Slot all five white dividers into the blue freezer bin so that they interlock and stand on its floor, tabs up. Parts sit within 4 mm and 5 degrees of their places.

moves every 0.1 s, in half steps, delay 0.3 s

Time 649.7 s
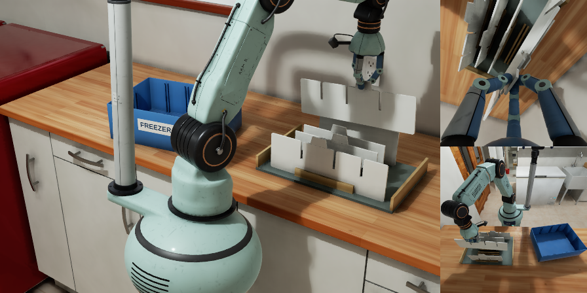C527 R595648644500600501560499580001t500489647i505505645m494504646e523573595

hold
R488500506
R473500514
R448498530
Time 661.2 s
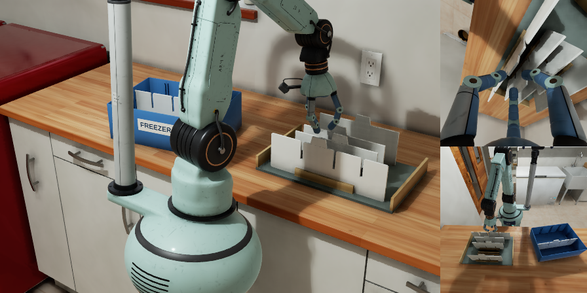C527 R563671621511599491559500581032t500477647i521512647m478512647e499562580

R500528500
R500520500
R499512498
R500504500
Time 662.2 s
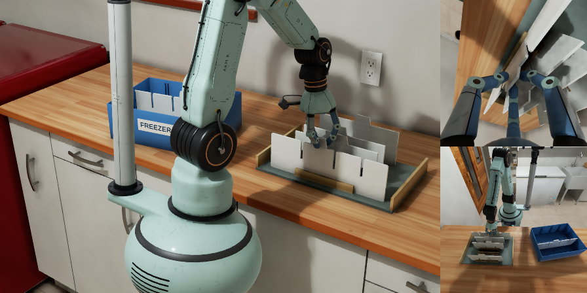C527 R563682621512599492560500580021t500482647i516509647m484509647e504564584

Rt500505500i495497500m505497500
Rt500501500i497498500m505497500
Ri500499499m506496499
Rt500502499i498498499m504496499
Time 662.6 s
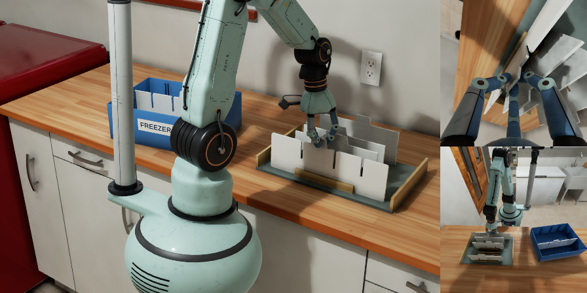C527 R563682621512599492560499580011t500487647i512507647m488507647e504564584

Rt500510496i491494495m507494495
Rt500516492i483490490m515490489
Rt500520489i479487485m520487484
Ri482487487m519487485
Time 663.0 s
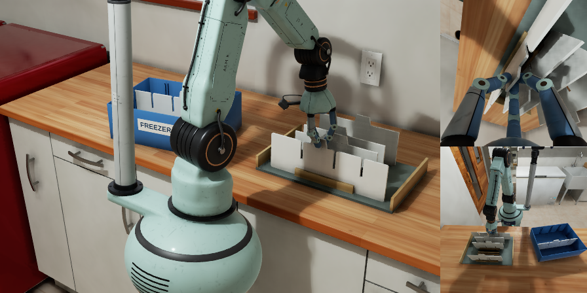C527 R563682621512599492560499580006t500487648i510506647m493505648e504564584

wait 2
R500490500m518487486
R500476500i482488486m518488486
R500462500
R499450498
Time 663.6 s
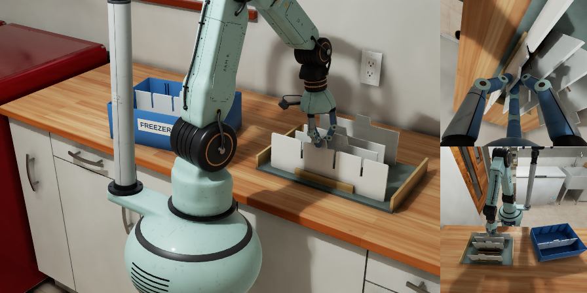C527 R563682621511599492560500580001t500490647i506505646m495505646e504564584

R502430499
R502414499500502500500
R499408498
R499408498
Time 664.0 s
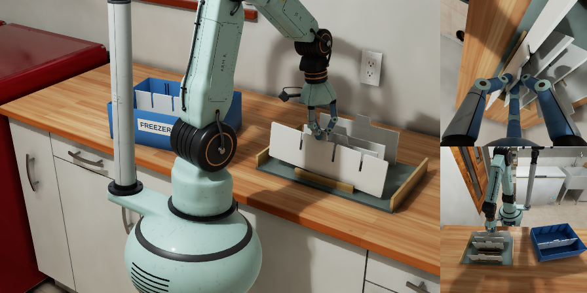C527 R563675621511599492560499580001t500490647i505505646m494505646e500562581

R502416499
R503426501
R501446502
R500468500
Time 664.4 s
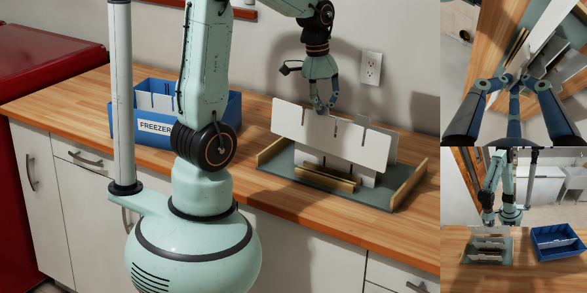C527 R563656620511599493560499580001t500490647i505505646m494505646e493561575

R500484500
hold
hold
hold
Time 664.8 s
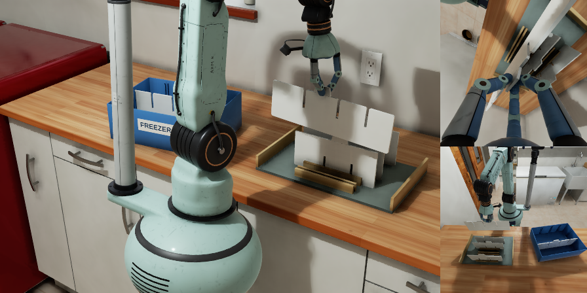C527 R563644620511599493560499580001t500490647i505505646m494505646e490560572

R489500506
R476500515500498500500
R453500531500488500500
R435500543500476500500
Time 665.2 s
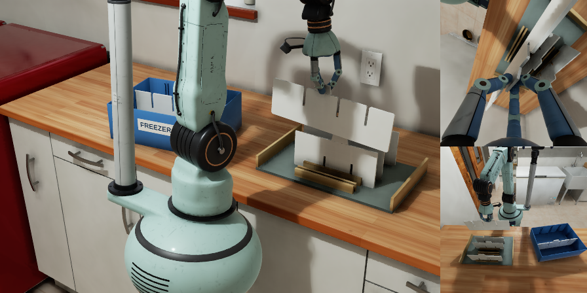C527 R563643620511599492560499580001t500490647i505505646m494505646e490560572

R426498548500456500500
R426500548498438501500
R429500546498428501500
R435500543501426502500
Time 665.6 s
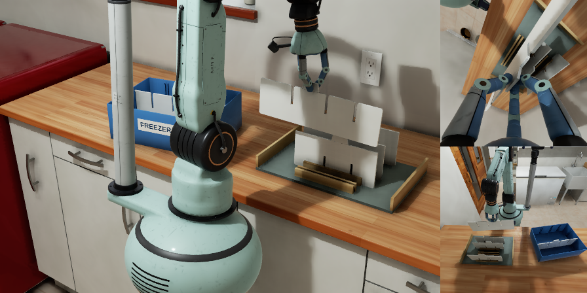C527 R554643626512599493553499585001t500490647i505505646m494505646e487560570

R436498542501426502500
R435500541498426501500
R435500543500424500500
R436500545500426500500
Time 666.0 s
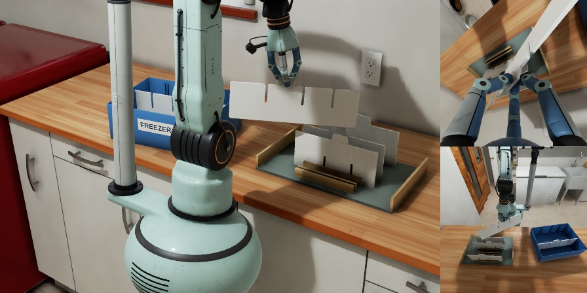C527 R540643635515599498512501599001t500490647i505505646m494505646e486560565

R436498542500426500500
R436498542501426502500
R436500542501426502500
R438500541500428500500
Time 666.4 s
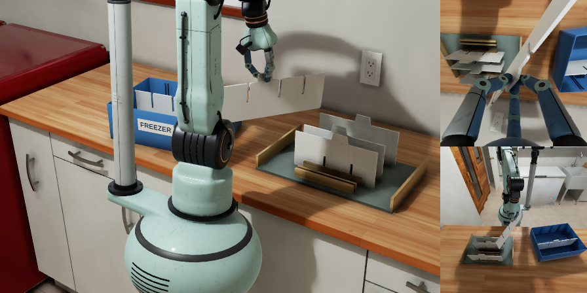C527 R524643646514599506452502588001t500490647i505505646m495505646e487560563

R437500544500426500500
R439500543501428502500
R439500543501428502500
R439500543500428500500
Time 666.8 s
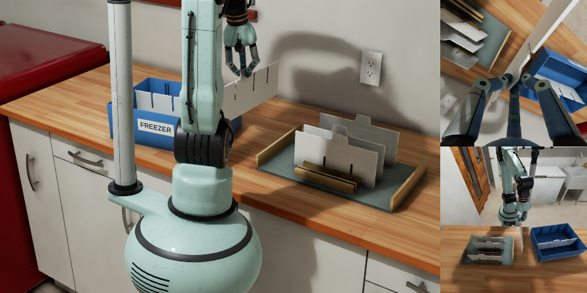C527 R512643654510599512417502555001t500490647i505505646m494505646e489560564

R436500542500426500500
R438500541501426502500
R439498543501428502500
R437498544503428501500
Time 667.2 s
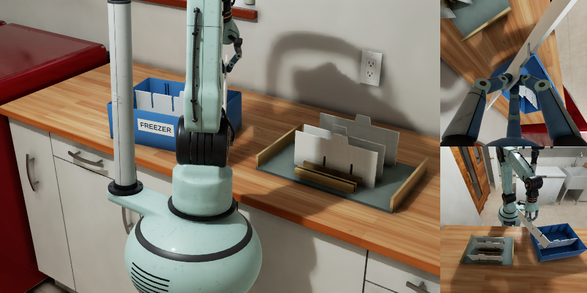C527 R496644664502599515400503497001t500490647i505505646m495505646e490560571

R437500544503428501500
R437500544501428502500
R435500548501436502500
R431502550501448502500
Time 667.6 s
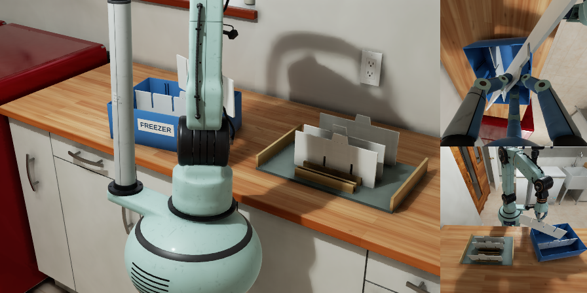C527 R482643674494599515416503445001t500490647i505505646m494505646e490561580

R439506543501466502500
R451508532501484502500
R470506520
R481504512
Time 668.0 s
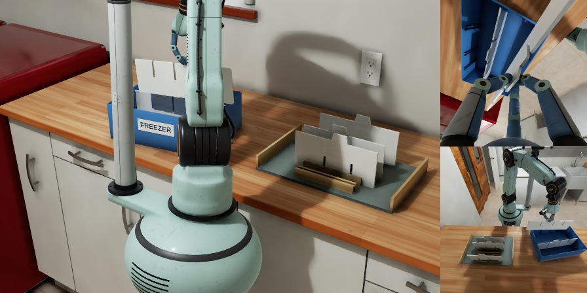C527 R468644684488599511451503413001t500490647i505505646m495505646e488564593

R490502507503500501500
R492502506
R493502504
R493504504
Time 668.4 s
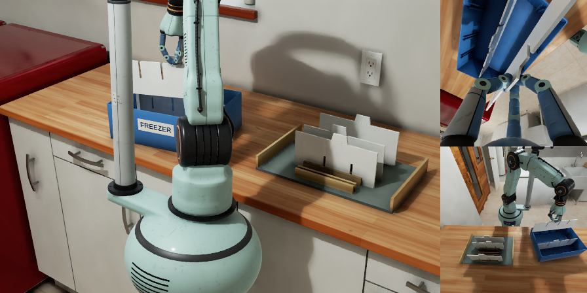C527 R460645689487599510457503410001t500490647i505505646m495505646e485566599

R493504504
R494502505
R494502505
R493502504
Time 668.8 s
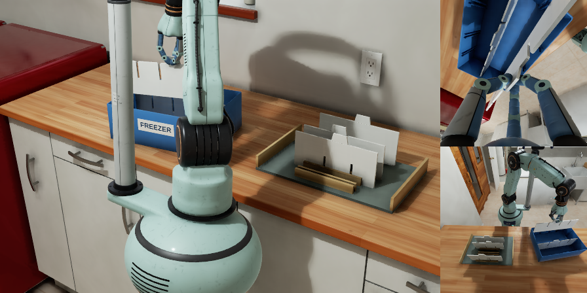C527 R458646690487599511457504410001t500490647i505505646m495505646e485566600

R493500504
R495500503
hold
hold
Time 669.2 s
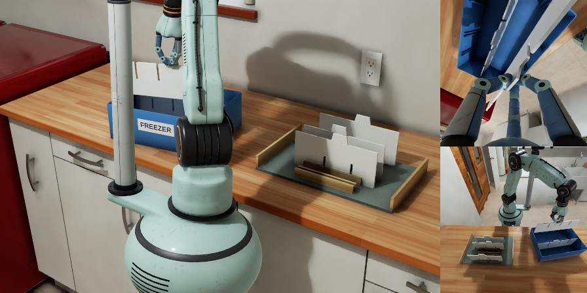C527 R457647691487599510457504410001t500490647i505505646m495505646e484567601

hold
hold
hold
R503502501
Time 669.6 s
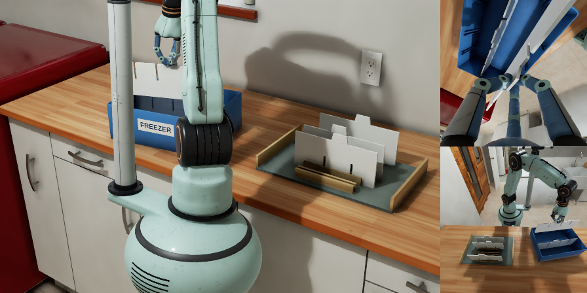C527 R456647691487599511457504410001t500490647i505505646m495505646e484567602

R505506502
R507506501501502502500
R504506500
R502512499
R498520501
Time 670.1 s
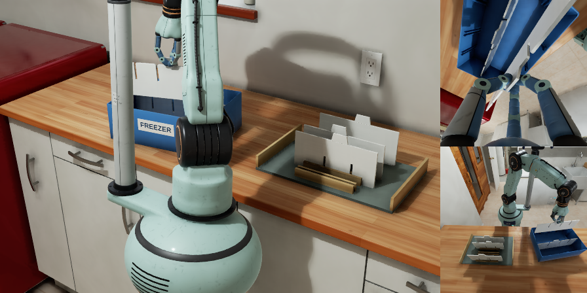C527 R457648692487599511457504410001t500490647i505505646m495505646e484567602

R495520503
R492514502
R490510503
R491510505
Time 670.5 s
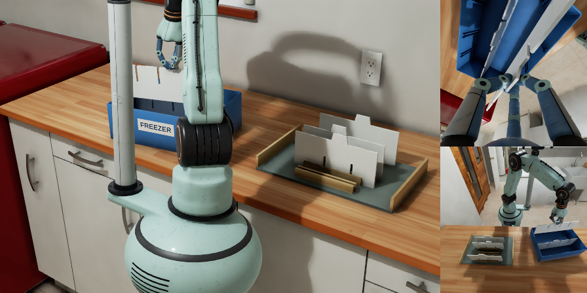C527 R457651692486598511456504410001t500490647i505505646m495505646e484567602

R493512504
R498514501
R504520498
R505528497501500502500
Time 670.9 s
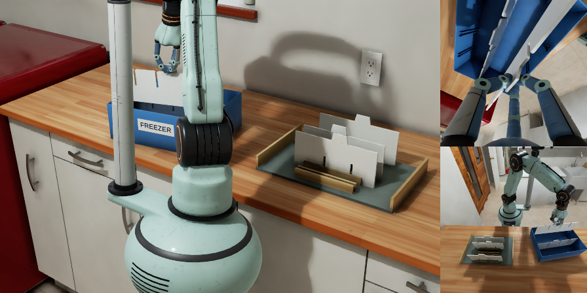C527 R455654692486598511456504410001t500490647i505505646m495505646e483568604

R507538496502500504500
R508544494503500505500
R506544495503500505500
R504544495503500505500
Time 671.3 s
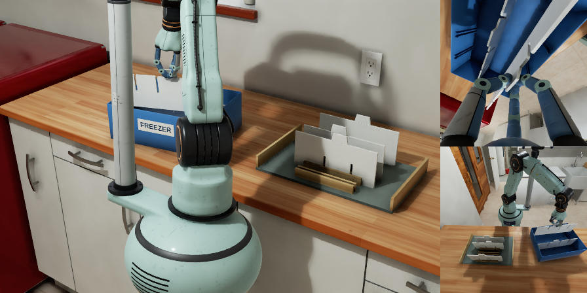C527 R455659692486598511456504410001t500490647i505505646m495505646e483568605

R502544499
R500544500
R497548499
R499550498
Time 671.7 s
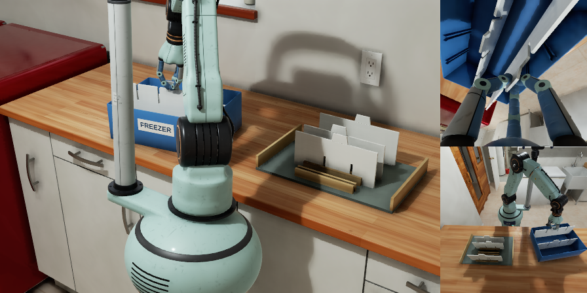C527 R457668692482598513456504410001t500490647i505505646m494505646e484569607

R499540498
R497528499
R498516501
R500510500
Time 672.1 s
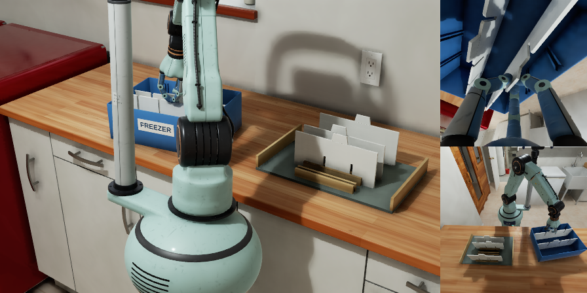C527 R457679692482597513456504410001t500490647i505505646m495505646e483571611

hold
hold
Rt500514493i486491491m514491490
Rt500505498i495497497m505497497
